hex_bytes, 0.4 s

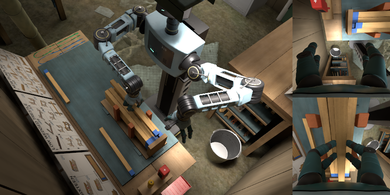R -11 1179 621, 0 100 1, 78 0 62, 19, tips 19 -17 131, 19 18 131, -19 17 131, -19 -17 131. L 200 1043 437, 0 100 0, -60 0 80, 112, tips 19 66 131, 19 -66 131, -19 -66 131, -19 66 131. Base. Camera 1414, 4 87 50, 100 -5 0

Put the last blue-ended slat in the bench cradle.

7FE8027FD800800800F7680080080080080080080080080080080080080180A7FD800800800000800800800800800800800800800800800800800800800
